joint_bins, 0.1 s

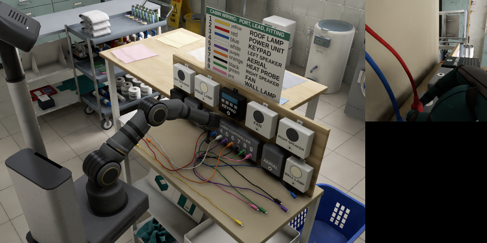R joints 13 52 -8 73 -107 -52 18, 659 -61 69, 64 -7 -77, 11 99 0, 5, tips 18 28 104, 14 53 105, 6 37 53. Torso joints 573. Base. Camera -547 -762 1054, 68 48 -56, 57 -82 -1

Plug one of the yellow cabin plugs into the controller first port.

129 117 128 143 131 131 124 20 127 127 128 128 128 128 128 128 130 128 128 128 128
